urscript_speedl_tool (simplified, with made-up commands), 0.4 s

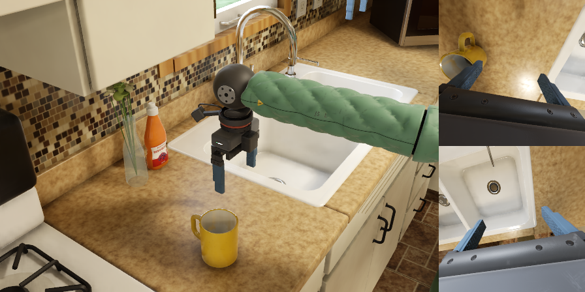R 461 428 1564, 0 100 0, 59 0 81, 110. L 25 569 810, 0 100 1, 60 -1 80, 108. Camera 1582, -1 52 85, 100 2 0

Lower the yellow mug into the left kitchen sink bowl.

right: speedl(in_tool([0.000, 0.001, 0.000, 0.00, 0.00, 0.00]), a=5)
right: rq_move(0)
left: speedl(in_tool([-0.062, -0.201, -0.001, 0.00, -0.02, -0.02]), a=5)
left: rq_move(4)
